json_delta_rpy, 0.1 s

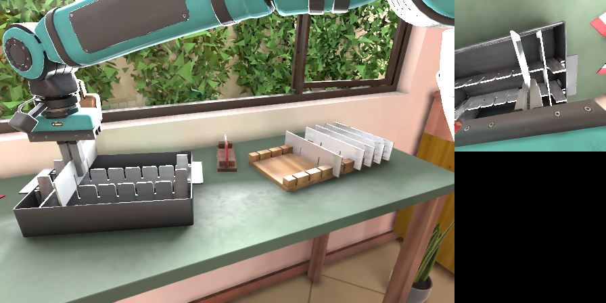R 720 495 846, 5 -3 -100, 45 89 0, 2. Camera 153 513 1103, 76 -50 -41, -55 -84 0

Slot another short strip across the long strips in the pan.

{"arm": {"position": {"x": 0.9, "y": -0.7, "z": -4.8}, "rotation": {"roll": 0.4, "pitch": 0.6, "yaw": 0.0}, "grip": 0.00}}
